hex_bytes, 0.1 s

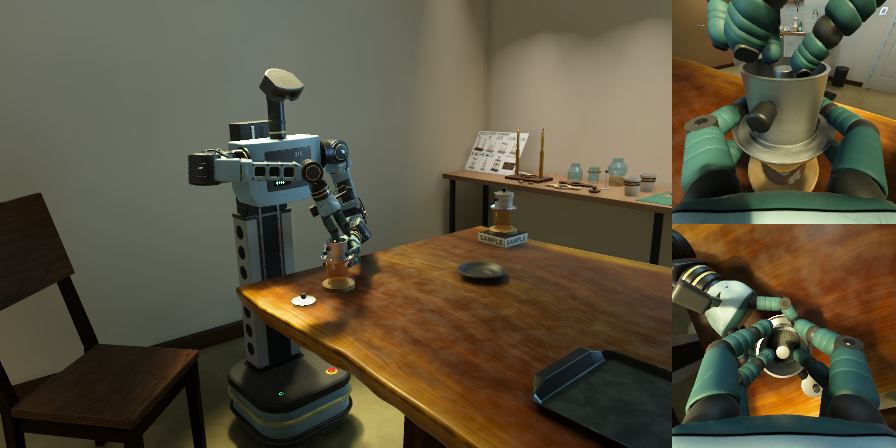R -5 438 1572, 36 93 10, 28 -1 -96, 21, tips 19 -19 131, 19 18 131, -19 19 131, -19 -19 131. L -20 513 1567, -35 10 -93, -93 0 35, 56, tips 19 36 131, 19 -36 131, -19 -40 131, -19 40 131. Base. Camera 609, -1 25 97, 100 5 0

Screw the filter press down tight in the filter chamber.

7FC7DD7FE8F18005C9D05800800800800800800800800800800800800800800800800800800A1D800800800800800800800800800800800800800800800
